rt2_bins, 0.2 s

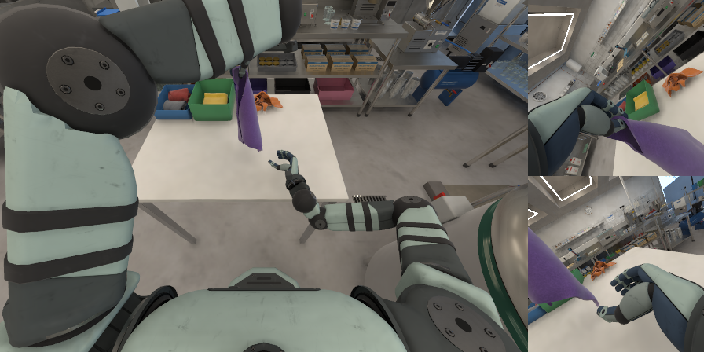R 541 -44 909, 61 77 -18, 78 -62 0, 40, tips 12 13 104, 17 65 106, 3 66 106, -10 66 103. L 625 62 1170, 27 14 -95, -87 -39 -30, 0, tips 10 -33 105, 19 -40 105, 1 -42 107, -10 -39 102. Base. Head 0 56. Camera 126 -1 1408, 56 0 -83, 0 -100 0

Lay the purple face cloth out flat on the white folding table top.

0 123 134 130 131 128 129 127 128 128 128 128 128 128 128 128 128 128 128 128 128 128 128 128 128 128 255 128 128 128 128 128 128 128 128 128 128 128 128 128 128 128 128 128
